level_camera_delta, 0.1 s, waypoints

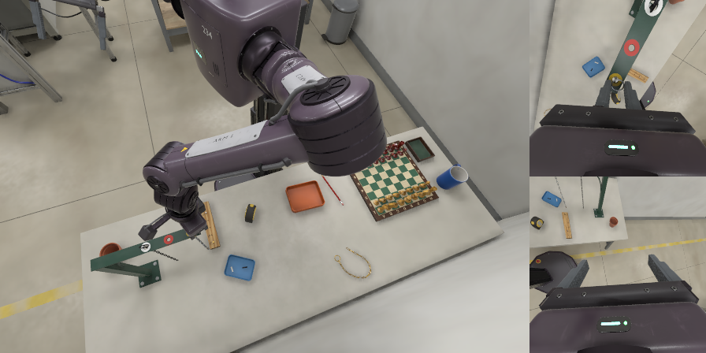R -458 414 565, -17 78 -60, -91 -36 -21, 110. L -176 660 161, -9 99 -8, -66 1 75, 23. Base. Camera 1025, 3 90 43, 100 -3 0

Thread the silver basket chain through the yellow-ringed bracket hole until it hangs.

R499500501500500500500 L500500500500500500517
